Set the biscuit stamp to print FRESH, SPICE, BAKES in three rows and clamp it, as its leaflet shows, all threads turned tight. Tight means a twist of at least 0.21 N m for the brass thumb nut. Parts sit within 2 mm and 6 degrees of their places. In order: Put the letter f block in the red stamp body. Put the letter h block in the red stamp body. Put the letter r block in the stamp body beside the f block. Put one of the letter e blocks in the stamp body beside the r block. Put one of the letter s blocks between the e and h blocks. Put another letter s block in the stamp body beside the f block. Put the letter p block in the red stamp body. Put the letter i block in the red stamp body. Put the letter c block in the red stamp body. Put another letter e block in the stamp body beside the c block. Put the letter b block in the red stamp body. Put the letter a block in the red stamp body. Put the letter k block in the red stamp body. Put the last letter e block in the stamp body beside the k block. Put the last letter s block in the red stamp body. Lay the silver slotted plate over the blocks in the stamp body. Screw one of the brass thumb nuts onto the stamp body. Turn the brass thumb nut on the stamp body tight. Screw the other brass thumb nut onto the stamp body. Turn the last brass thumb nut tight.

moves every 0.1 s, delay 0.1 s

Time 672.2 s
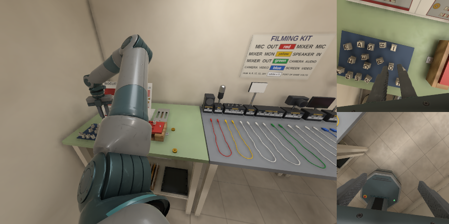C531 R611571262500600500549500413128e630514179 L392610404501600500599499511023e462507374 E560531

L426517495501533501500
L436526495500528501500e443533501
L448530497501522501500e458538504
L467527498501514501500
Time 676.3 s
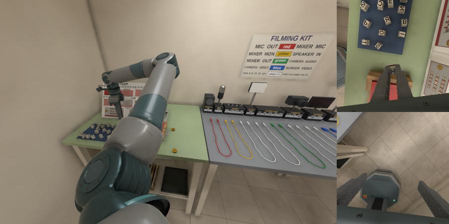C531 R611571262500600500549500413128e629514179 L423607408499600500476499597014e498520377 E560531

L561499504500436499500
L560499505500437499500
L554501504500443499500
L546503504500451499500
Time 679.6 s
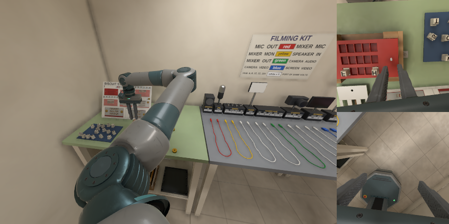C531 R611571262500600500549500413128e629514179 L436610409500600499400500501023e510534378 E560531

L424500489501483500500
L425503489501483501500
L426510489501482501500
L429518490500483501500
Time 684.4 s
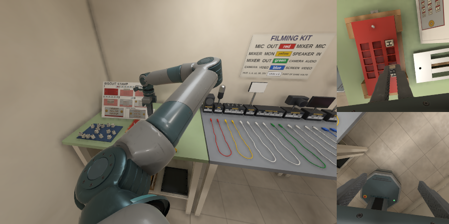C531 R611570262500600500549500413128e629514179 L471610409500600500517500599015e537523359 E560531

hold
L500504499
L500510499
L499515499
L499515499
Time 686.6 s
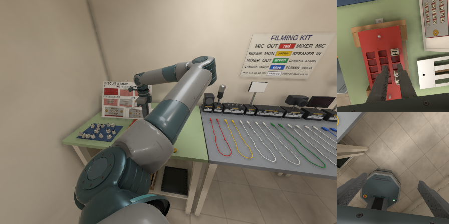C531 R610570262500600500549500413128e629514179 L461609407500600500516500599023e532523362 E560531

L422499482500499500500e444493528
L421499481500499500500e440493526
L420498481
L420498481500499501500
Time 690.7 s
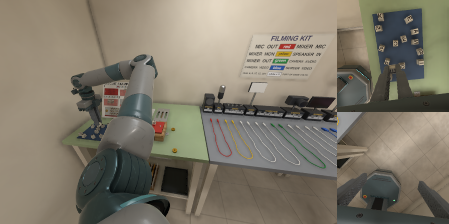C531 R611571262500600500549500413128e629514179 L394607394499600500513500599015e473523381 E560531

L578499517500501499500
L579499517
L578499517500502499500
L578499517
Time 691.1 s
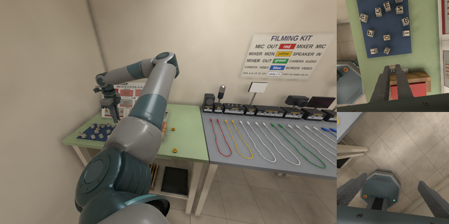C531 R611571262500600500549500413128e629514179 L421607399499600500514500599015e497520377 E560531

L578499517
L577499517500501499500
L575499516
L565501514
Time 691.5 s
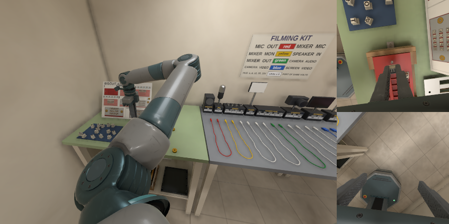C531 R611571262500600500549500413128e629514179 L448607405499600500515500599015e519521369 E560531

L552504511500501499500
L533506507
L518507503
hold
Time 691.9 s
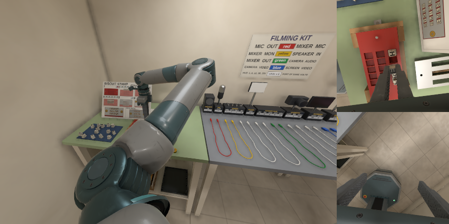C531 R610571262500600500549500413128e629514179 L465609409500600500516501599015e532524363 E560531

hold
L500499499
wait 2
L500505499
L500510499
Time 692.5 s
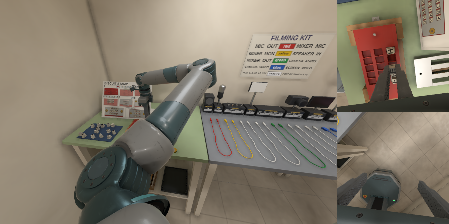C531 R611571262500600500549500413128e629514179 L466610409500600500516500599015e533525362 E560531

L499514499
L499513499501500501500
L499511499
L500508499
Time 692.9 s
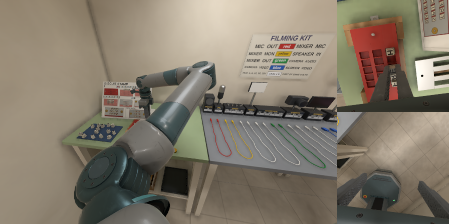C531 R611570262500600500549500413128e629514179 L466615410500600500516500599015e534528363 E560531

hold
hold
hold
hold
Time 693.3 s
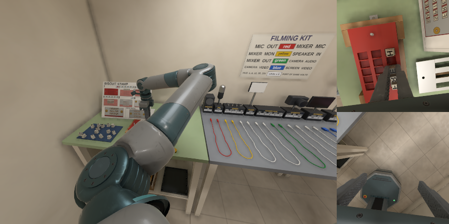C531 R611571262500600500549500413128e629514179 L466616410499600500516500599015e534529363 E560531

L499498499500500500510
L499497499500500500508
L499492499
L499487498
L496481497500498499500
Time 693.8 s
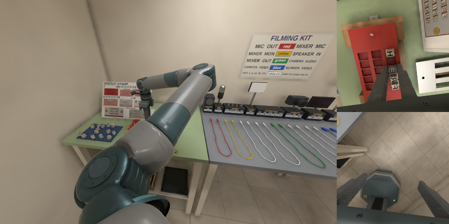C531 R611571262500600500549500413128e629514179 L466615410499600500516500599023e534528363 E560531

L491480496500495499500
L476485493500488500500
L460492490500481500500
L443497485500472500500
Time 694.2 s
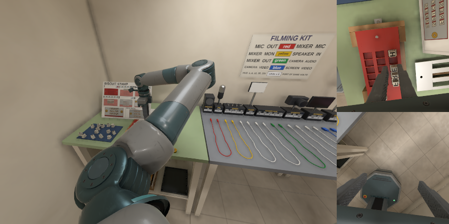C531 R611571262500600500549500413128e629514179 L463610409500600500511500599023e532526364 E560531

L431499483500467500500
L425500481500463500500
L423502480500462500500e445506527
L424508480500462500500
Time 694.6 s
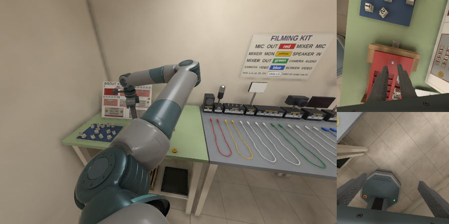C531 R611570262500600500549500413128e629514179 L442610404500600500475500597023e518527372 E560531

L426516480500464501500
L436525483500469501500
L449530486500476501500
L468527491500484501500
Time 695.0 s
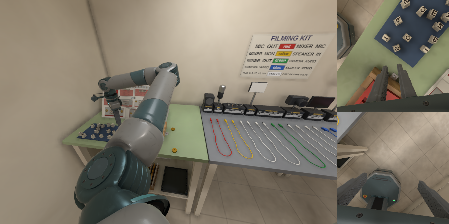C531 R611571262500600500549500413128e629514179 L415616398500600499434501575023e494533382 E560531

L482519494
L493509497501497501500
L498503498
hold
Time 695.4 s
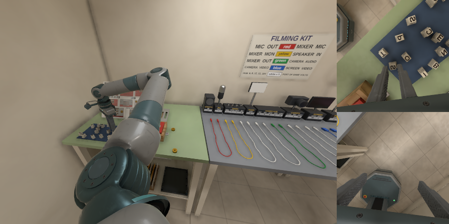C531 R611571261500600500549500413128e629514179 L408623396500600499427500568023e489536384 E560531

L500499499500500500500
hold
hold
L499504499
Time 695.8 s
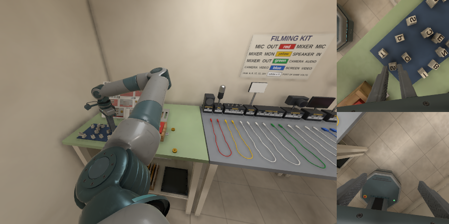C531 R611571262500600500549500413128e629514179 L408623396500600500426500568023e489536384 E560531

L499509499
L499513499500501500500
L500513498
L500508498
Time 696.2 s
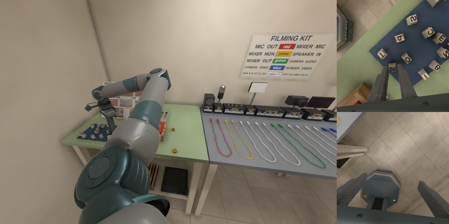C531 R611571262500600500549500413128e629514179 L408626396500600500427500568023e489537384 E560531

hold
L500500499
hold
hold
L500498499500500500477
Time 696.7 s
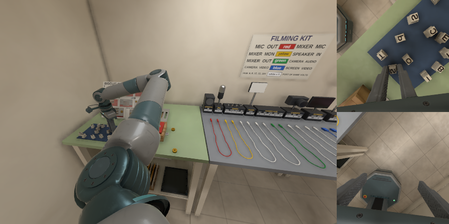C531 R611571262500600500549500413128e629514179 L408628396500600499427500568023e489538384 E560531

hold
L500497499
L499496499
L499492499
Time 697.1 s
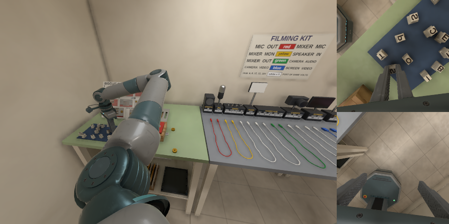C531 R611571262500600500549500413128e629514179 L408628396499600499427500568015e489538384 E560531

L500485498
L501472499
L504460499501502500500
L514454503500508500500
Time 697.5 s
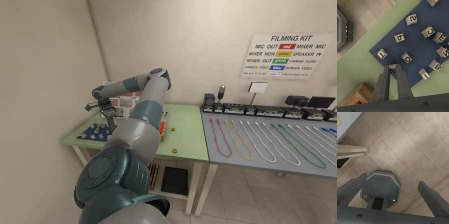C531 R611571261500600500549500413128e629514179 L408622396499600499427500568015e490535383 E560531

L528456506500515499500
L545467512500525500500
L560479516500532500500
L570490519500537500500
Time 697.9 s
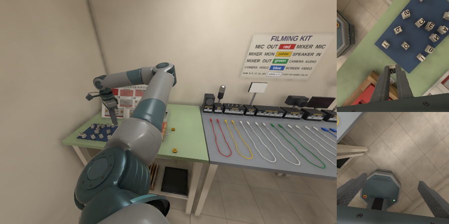C531 R611571262500600500549500413128e629514179 L416609398500600500438500578015e498529380 E560531

L574495519499539499500
L574498519500540499500
L571499519500539499500
L562502516500534499500
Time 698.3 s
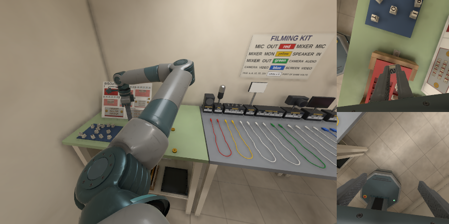C531 R611571262500600500549500413128e629514179 L440607405499600500479500598015e517526372 E560531

L549504512500527499500
L531506507500517499500
L516506503
L506504501501503500500
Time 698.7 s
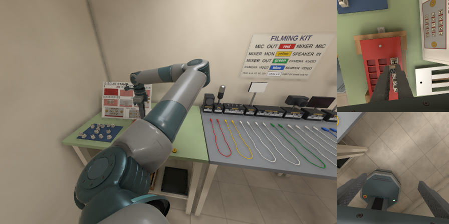C531 R611571262500600500549500413128e629514179 L459609410500600499515501599015e529526365 E560531

hold
hold
hold
hold
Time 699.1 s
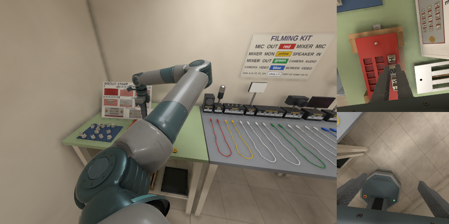C531 R611571262500600500549500413128e629514179 L461610410500600500516500599015e530526365 E560531

L499504499
L499510499
L499514499
L499514498
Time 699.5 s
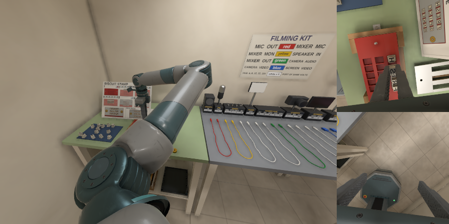C531 R611571262500600500549500413128e629514179 L461611411500600500516500599015e530527365 E560531

L500511498
L500508498
L500504499
hold
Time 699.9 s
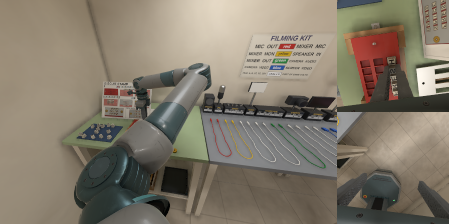C531 R611571262500600500549500413128e629514179 L461616410500600500516500599015e530529366 E560531

hold
hold
L499498499500500500510
L499496499500500500508
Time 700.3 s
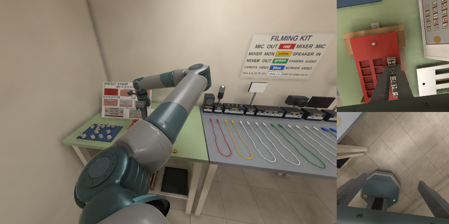C531 R611571262500600500549500413128e629514179 L461617410500600500516500599015e530530366 E560531

L499491499
L499486498
L496482497500502500500
L490481496500505500500
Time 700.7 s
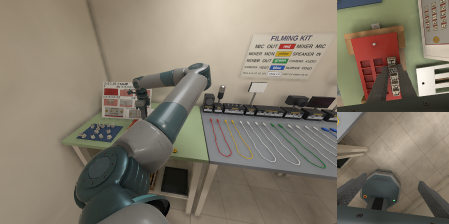C531 R611571262500600500549500413128e629514179 L460614410500600500516500599023e530528366 E560531

L475485493500511500500
L459491490500518500500
L442497486500525500500
L431499483500530500500e445483520
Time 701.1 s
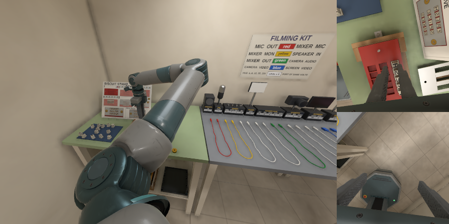C531 R610571262500600500549500413128e629514179 L453610409500600500527500596023e525525368 E560531

L424499481500533500500
L423499481500535500500
L422499480500535500500
L422499481500535500500
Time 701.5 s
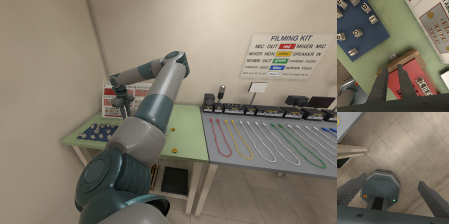C531 R611571262500600500549500413128e629514179 L429610404500600500560500580023e505518374 E560531

L422499480501535500500
L422499481501535501500
L422499480501535501500
L422501481500535501500
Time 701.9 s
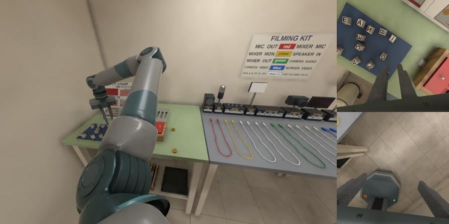C531 R611571262500600500549500413128e629514179 L400610397501600500590499544023e474515378 E560531

L423508481500534501500
L425517482500533501500
L436527484501529501500
L449531487501523501500
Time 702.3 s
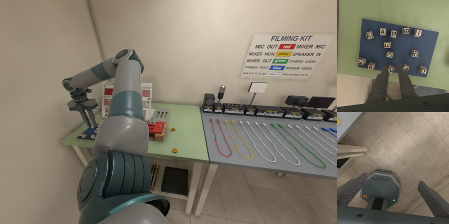C531 R611571262500600500549500413128e630514179 L374613392501600499600499505023e450521378 E560531

L468527491501515501500
L482519495501508501500
L493509498
hold
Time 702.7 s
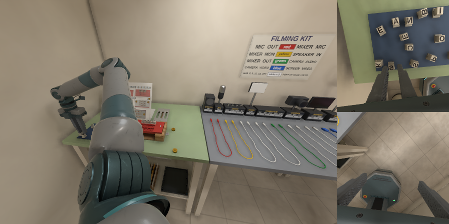C531 R611571262500600500549500413128e630514179 L363622389501600500599499488023e442526377 E560531

L500500499
L500500498500500500500
hold
L499500499
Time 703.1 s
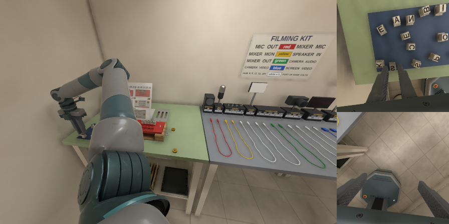C531 R611571262500600500549500413128e630514179 L362623389500600500599500487023e441527377 E560531

L499504499500499500500
L499509499500498500500
L499513498
L499512499
L499508499
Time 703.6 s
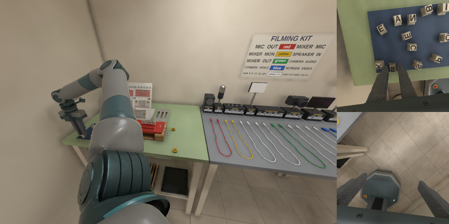C531 R611571262500600500549500413128e630514179 L362626389500600500599500489023e440528378 E560531

hold
hold
hold
L500498499500500500477
hold
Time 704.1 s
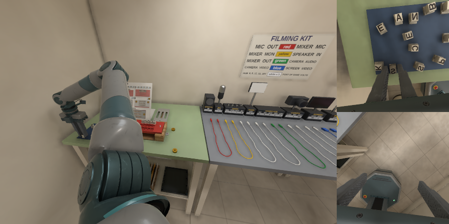C531 R611571262500600500549500413128e630514179 L362628389500600500599500489023e440529378 E560531

L500497499
L500496499
L500491498
L500485498
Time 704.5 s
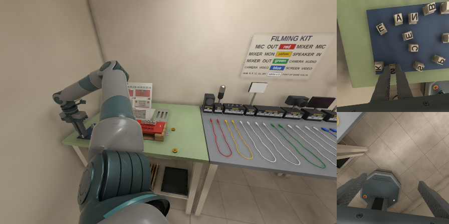C531 R611571262500600500549500413128e630514179 L362627389500600500599500489014e440529378 E560531

L501471499
L505459499
L517453500
L532455502
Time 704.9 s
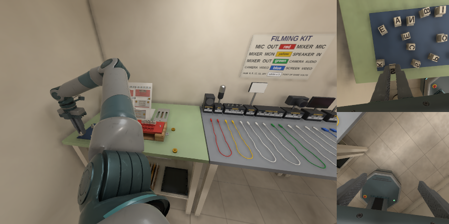C531 R611571262500600500549500413128e630514179 L363618389500600500599500489014e444523377 E560531

L551468504
L566480506500501500500
L576492507
L580497507499502499500e571481497
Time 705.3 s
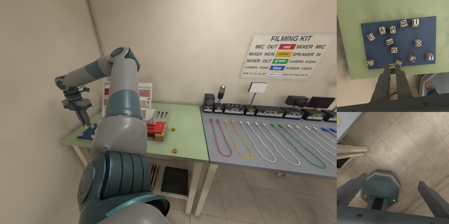C531 R611571262500600500549500413128e630514179 L377608390499600501599501489014e457515377 E560531

L581499507e571486495
L581499507e571490492
L581499507500501499500
L581499507500501499500
